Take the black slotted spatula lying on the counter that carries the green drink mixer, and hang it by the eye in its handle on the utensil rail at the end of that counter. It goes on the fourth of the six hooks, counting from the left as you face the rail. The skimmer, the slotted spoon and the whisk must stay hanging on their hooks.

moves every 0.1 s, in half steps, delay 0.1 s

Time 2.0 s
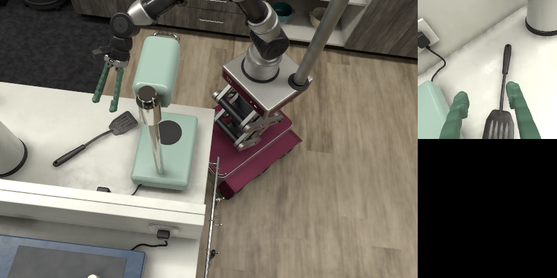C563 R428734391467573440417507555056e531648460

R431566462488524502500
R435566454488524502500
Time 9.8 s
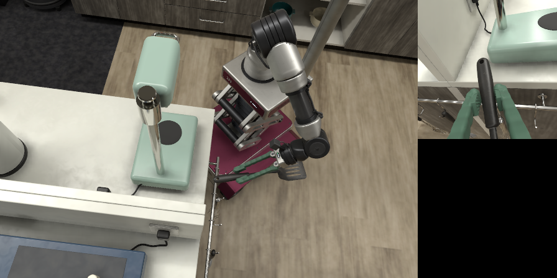C563 R544751338421558480482509598020e561662411

R550528443494504498500
R539522457494500500500
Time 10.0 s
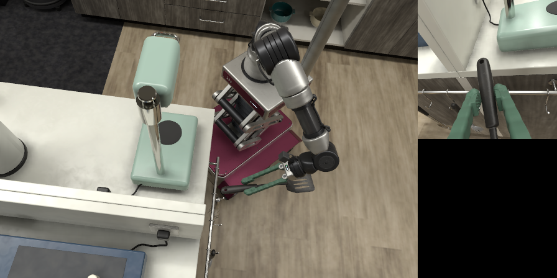C563 R550755330421558481484511598020e564669403

R529514473494500500500
R514506490
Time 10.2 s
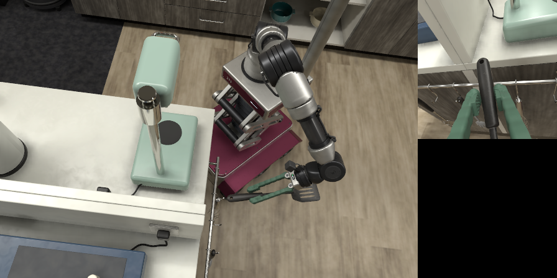C563 R555758325421558481485512598020e568674399

R506500498
hold
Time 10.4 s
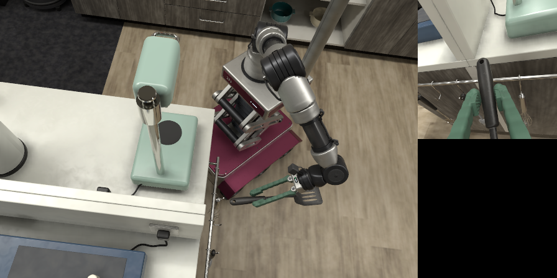C563 R556759323420557480486514598020e569676397

hold
hold
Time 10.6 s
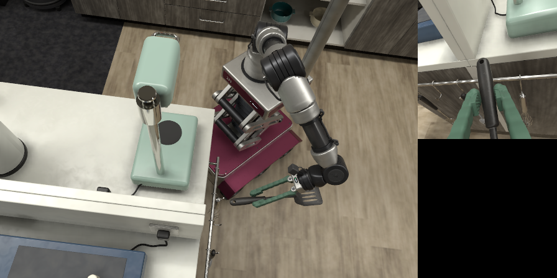C563 R556758323421557480485514598020e569675397

R500506502e484522492
R502518502e484534492
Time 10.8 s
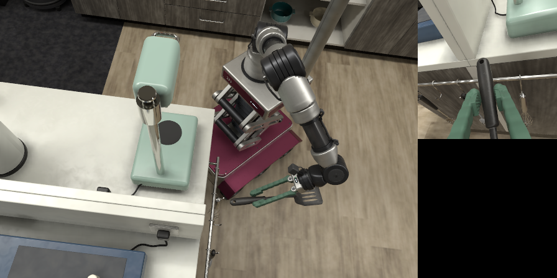C563 R556758323421557480485514598020e569675397

R502532502e486548492
R502542502e488556492
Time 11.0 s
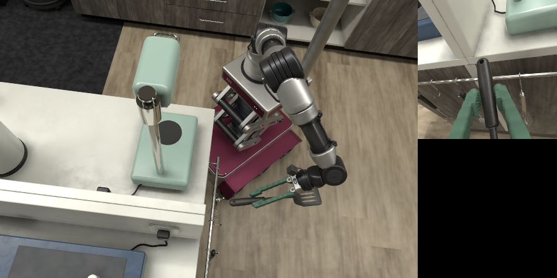C563 R556761323421558480485514598020e569677397

R502552502e488562490
R502552502e488562490
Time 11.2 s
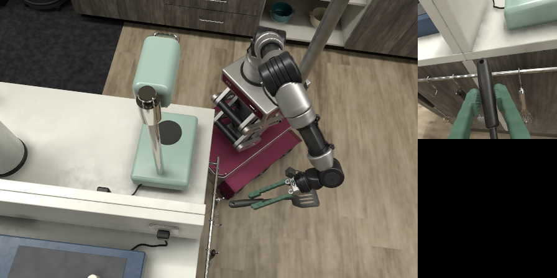C563 R556767323421557480486514598020e569682397

R502546502e488558492
R502542502e486556492
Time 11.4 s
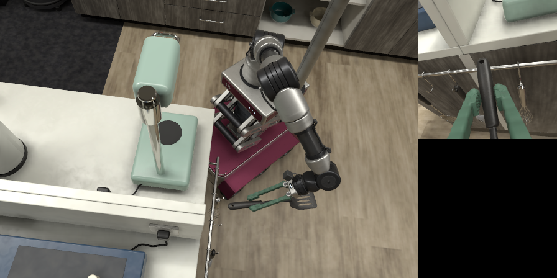C563 R556774323420557480485514598020e569690397

R502536502e486552494
R502538502e488552494
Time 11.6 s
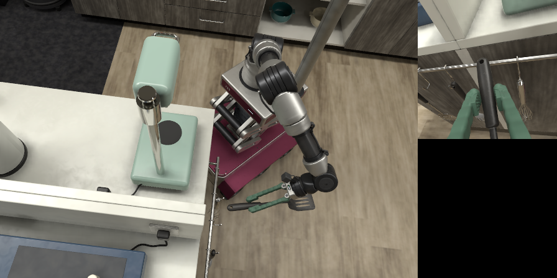C563 R556777323421557480485514598020e569693396

R502540502e488554494
R502540502e488556492
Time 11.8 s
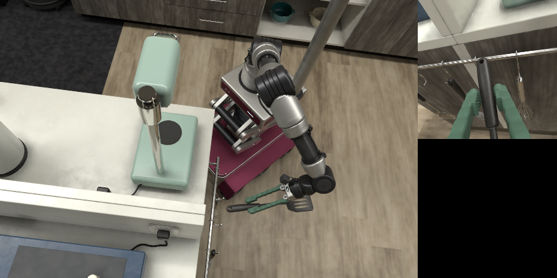C563 R556783323421557480485514598020e569699397

R502538502e488554492
R502538502e488552494
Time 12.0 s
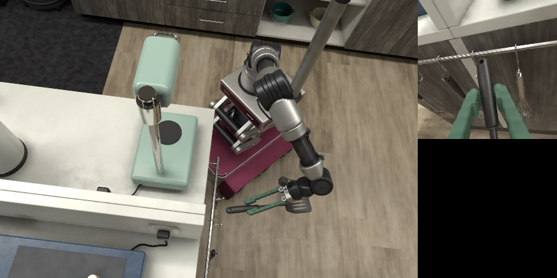C563 R556787323421557480485514598020e569704397

R502536502e488552494
R504524502e488546498
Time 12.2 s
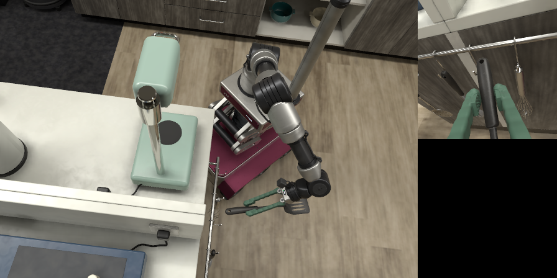C563 R556791323421557480485514598020e569706397

R502512502e488532496
hold
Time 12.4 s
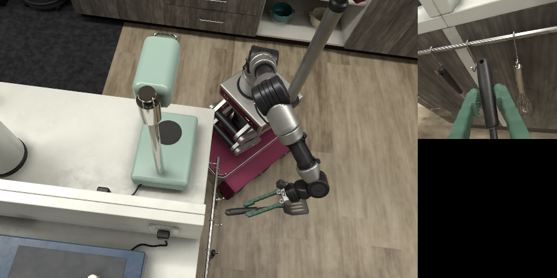C563 R556793323421557480485514598020e569710397

hold
hold
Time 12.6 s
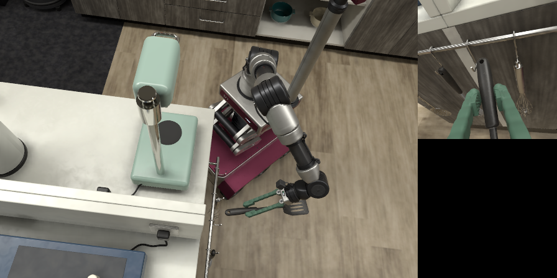C563 R556793323421557480485514598020e569711397

R502502502
hold
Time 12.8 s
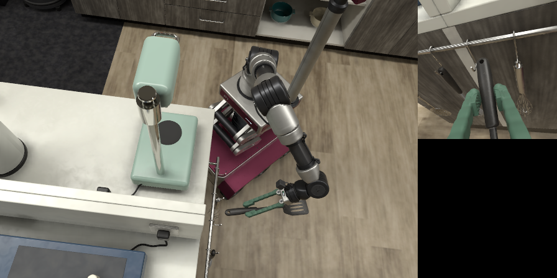C563 R556793323421557480485514598020e569710397

R500502498
R494504488
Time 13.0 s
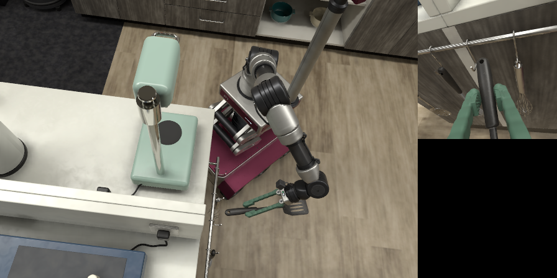C563 R556793323421557480485514598020e569711397

R487506480500500498500
R485508476
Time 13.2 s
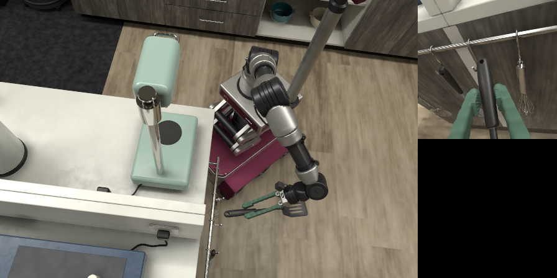C563 R555794321421558480486514598020e569711396

R483510474500498498500
R483510472
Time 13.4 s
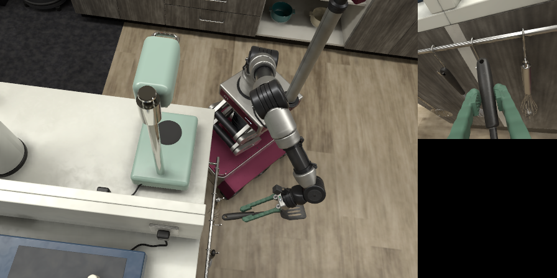C563 R552795317421558480486514598020e568714395

R485506478
R492504486
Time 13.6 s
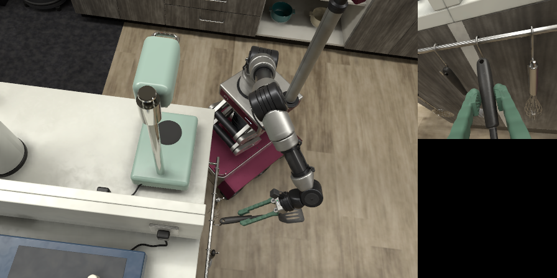C563 R551796315421558480486514598020e567715394

R498504494
R502508500
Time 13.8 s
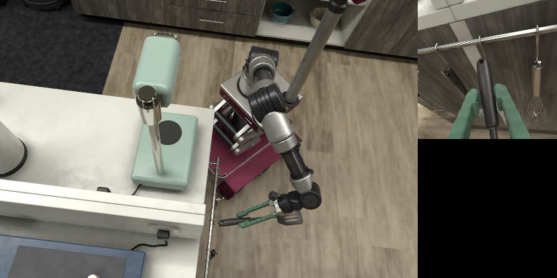C563 R550797314421558480485514598020e567716394

R502512502
R502514504
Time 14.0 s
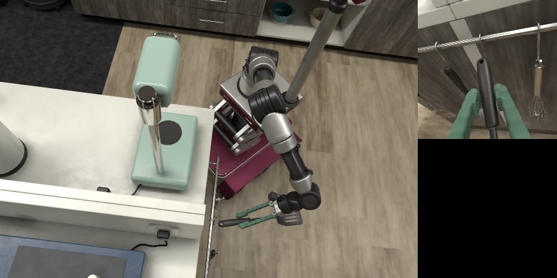C563 R550798314421558480485514598020e567717393

R502514502
R502514502
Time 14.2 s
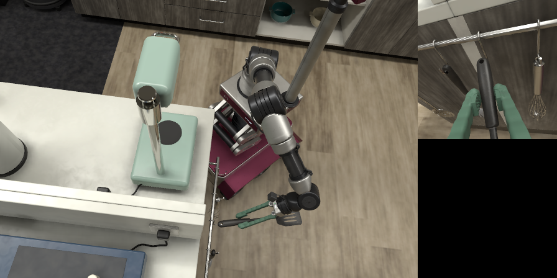C563 R550800314421558480485514598020e567718393

R502510502
hold
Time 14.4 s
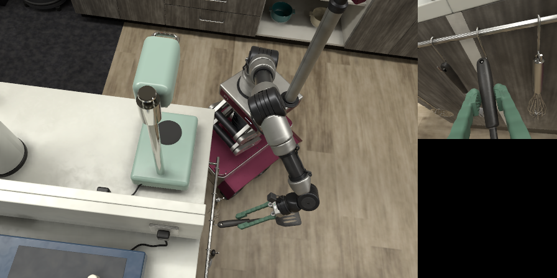C563 R550801314421558480485514598020e567718392

hold
hold
R502508502500500510500
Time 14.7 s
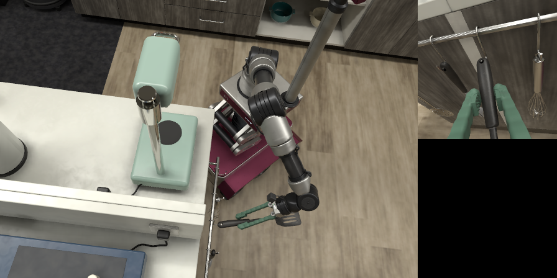C563 R550801314421558480485514598020e567719392

R500518502499500522500
R498524500497500532500
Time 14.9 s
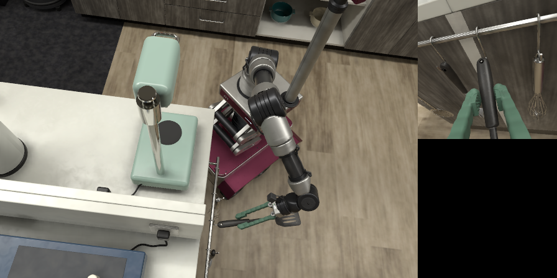C563 R550803314419554480484513598020e570722390

R496522500495500536500
R496522502495498538500
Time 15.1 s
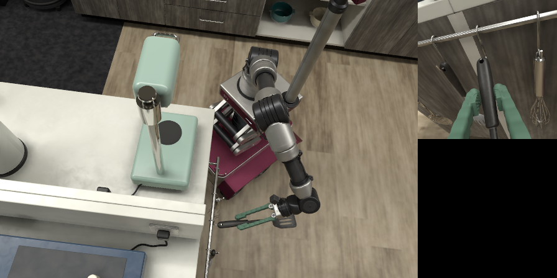C563 R549805313414547480484512598020e572724388

R494522500495498538500
R492520500495500538500
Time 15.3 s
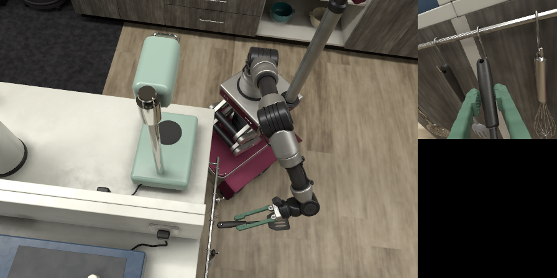C563 R549808313407530478481511598020e579734384

R490520500495500538500
R490520500495498538500
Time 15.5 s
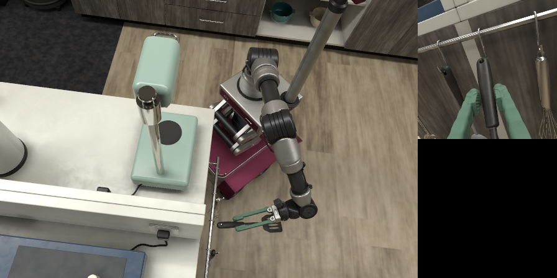C563 R547811313404516479480510597020e584742381

R486520502495498538500
R486518500497498538500
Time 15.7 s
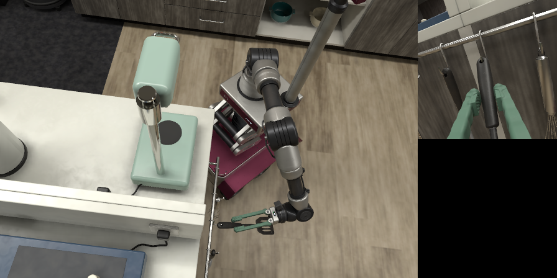C563 R546813313402502478478509597020e587751380

R484516500497500538500e528596491
R482514500495500538500
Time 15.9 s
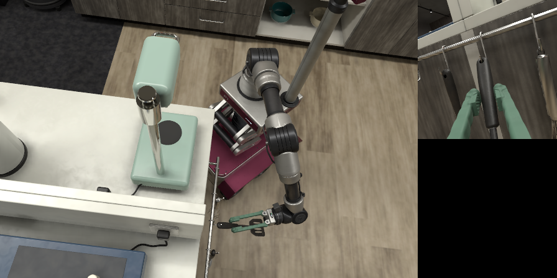C563 R545815313403491478477507597020e588755379

R482514500495498538500e524608497
R478512501497498536500e518604504
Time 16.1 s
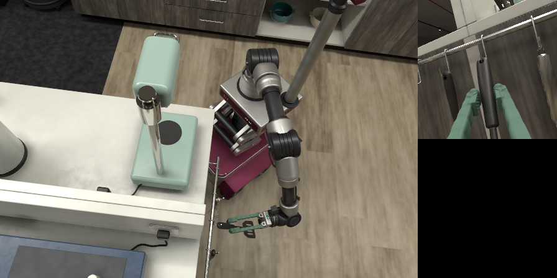C563 R543817313405477479477505597020e592765379

R482510500497498536500e512612508
R482508500497498530500e496598510
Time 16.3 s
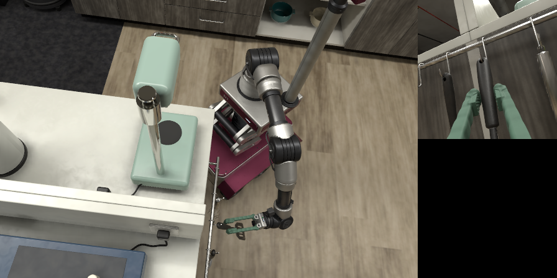C563 R540818313409463479476503597020e595775379

R486506500497498524500e478584511
R486502500499498522500
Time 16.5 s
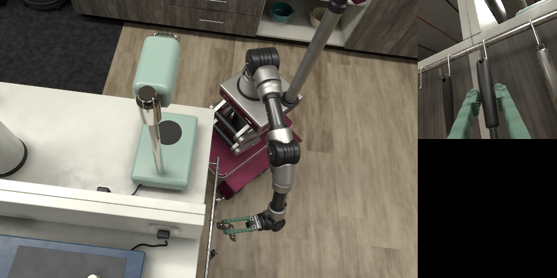C563 R538820313415452480476502597020e596784380

R484504500501500522500
R484506502499498522500
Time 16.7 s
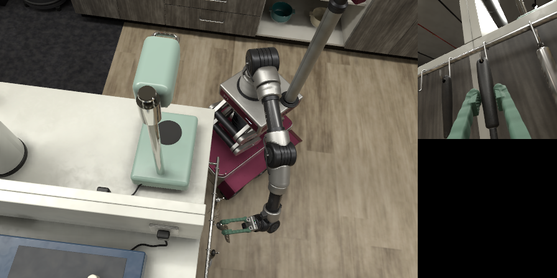C563 R536820313419445480476501597020e594791381

R484504502499498522500
R490500504
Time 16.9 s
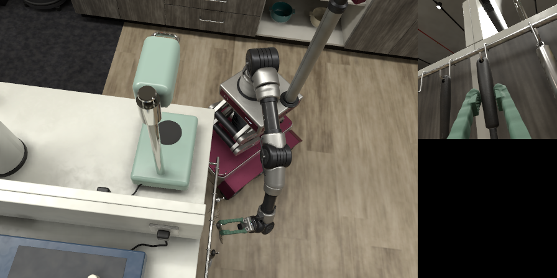C563 R535821312424438481476500597020e591798383

hold
hold
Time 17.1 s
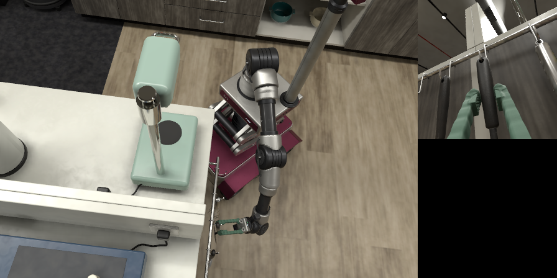C563 R533821313428433481476499597020e589803384

R500498502500500500500
hold
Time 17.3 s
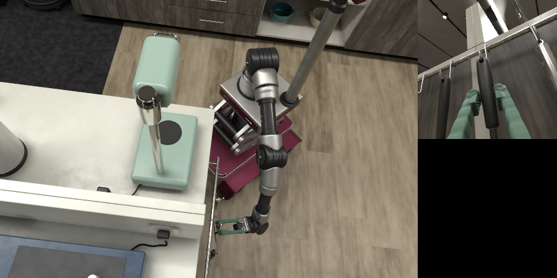C563 R533821313428434481475498597020e589802384

hold
R500498504502500500532
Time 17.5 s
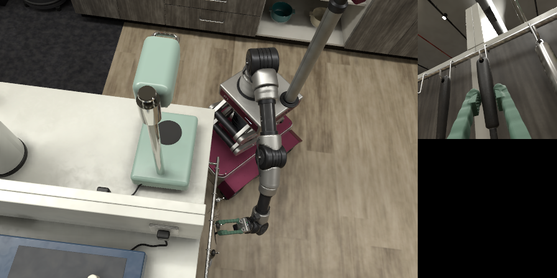C563 R533821312428433481476499597020e589803384

hold
hold
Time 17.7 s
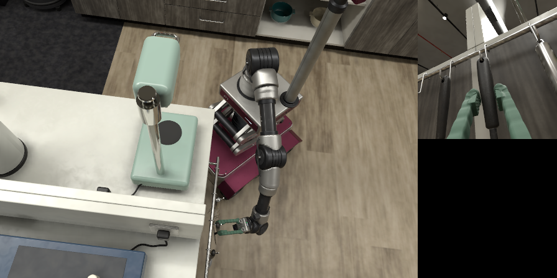C563 R533822312428433481476498597028e589803384

R502496504
R504498506500500500518
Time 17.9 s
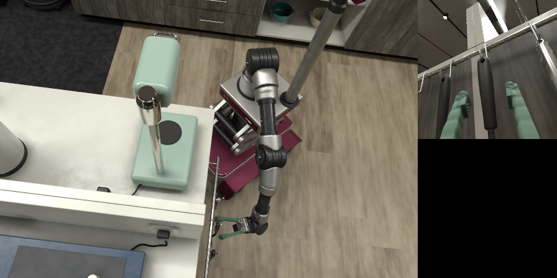C563 R533822312428433481476498597052e589803384

R514498510500500498500
R530496515500500494500
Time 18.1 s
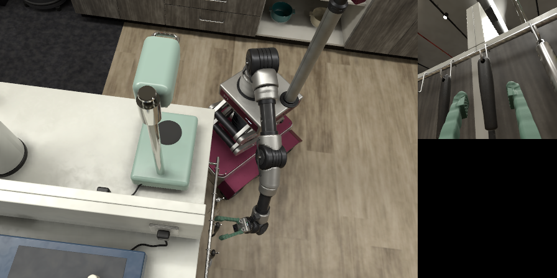C563 R533822312428433481476498597067e589803384

R555494521502498488500e544472495
R573494524506498482500e574452498
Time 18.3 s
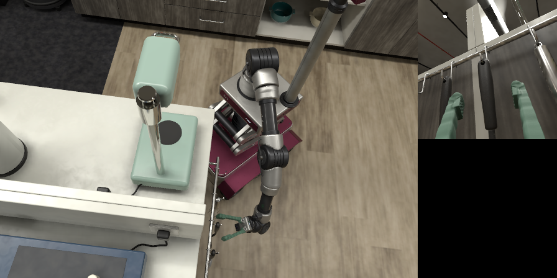C563 R536822314427435480475498597070e591800383

R575492522507498476500e586442504
R567492518507496472500e578436508
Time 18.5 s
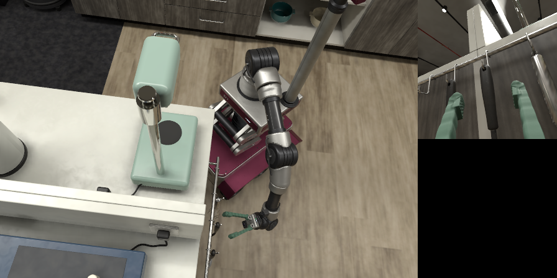C563 R544821316423440477474498596070e601793383

R558490516507496472500e560434508
R554492515507496472500
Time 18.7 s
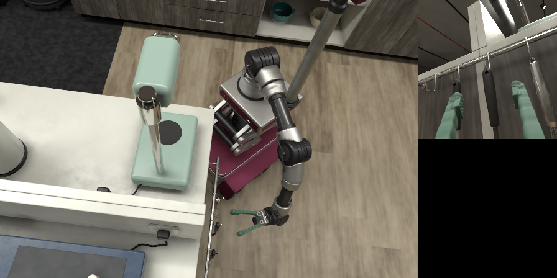C563 R551821317418449474471497596070e611784384

R546494511505496476500
R534496507504498482500
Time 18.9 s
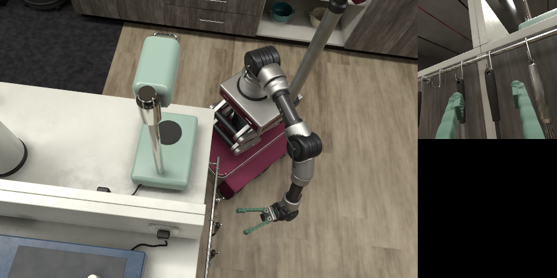C563 R558820319413460470468497595070e618772385

R518496506502500490500
hold
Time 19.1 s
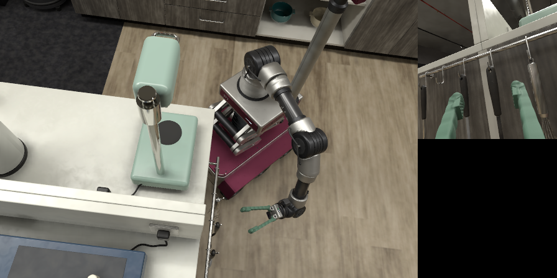C563 R561820319412465469467498594070e619770386

hold
hold
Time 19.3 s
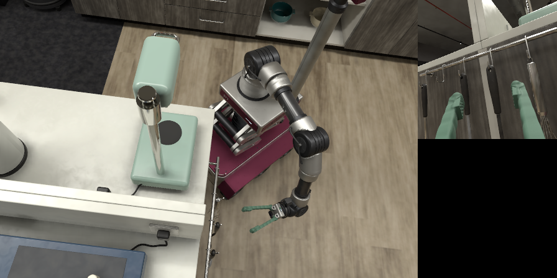C563 R562820320411466469467498594070e619769386

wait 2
R498498500
hold
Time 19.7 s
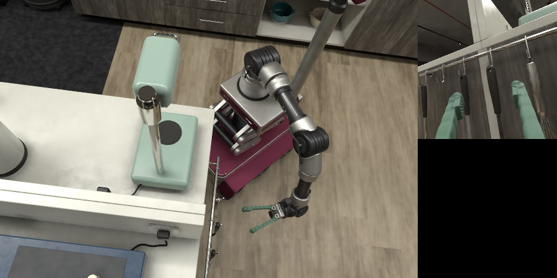C563 R561820319411466469467498595070e619769386

hold
hold
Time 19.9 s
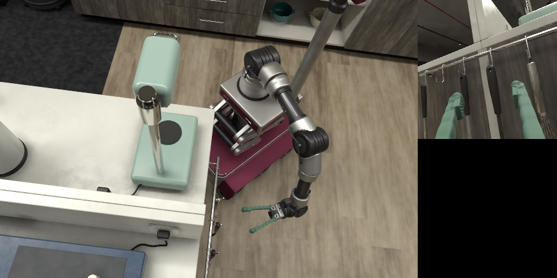C563 R561820319411466469467498595070e619769386

hold
hold
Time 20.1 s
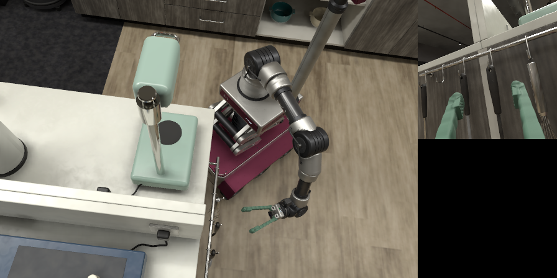C563 R561820319411466469467498595070e619769386

hold
hold
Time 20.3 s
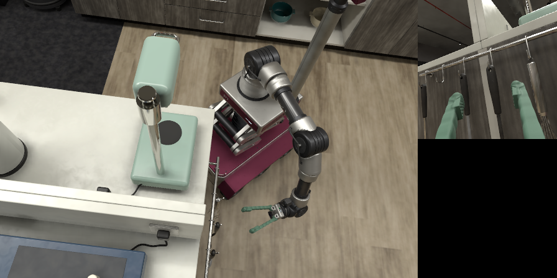C563 R561820319411466469467498595070e619769386

hold
hold
